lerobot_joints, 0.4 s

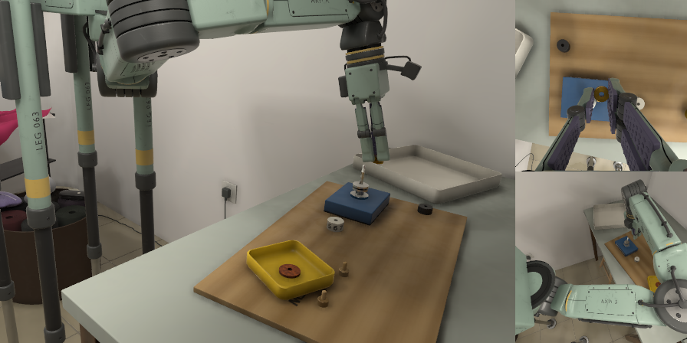R joints 39 106 -77 115 94 -89 -110, 689 162 139, 28 4 -96, 14 -99 0, 17. Torso joints 591. Base. Camera 917 -552 348, -52 78 -35, 82 57 7
{"j1.pos": 39.3, "j2.pos": 106.1, "j3.pos": -77.4, "j4.pos": 114.9, "j5.pos": 94.3, "j6.pos": -88.6, "j7.pos": -110.4, "grip.pos": 14, "t1.pos": 590.9, "forward.pos": 0.0, "left.pos": 0.0, "turn_left.pos": 0.0}

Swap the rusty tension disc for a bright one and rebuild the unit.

{"j1.pos": 37.4, "j2.pos": 106.4, "j3.pos": -77.8, "j4.pos": 119.1, "j5.pos": 94.5, "j6.pos": -88.1, "j7.pos": -104.3, "grip.pos": 7, "t1.pos": 589.9, "forward.pos": -0.1, "left.pos": 0.0, "turn_left.pos": 0.0}
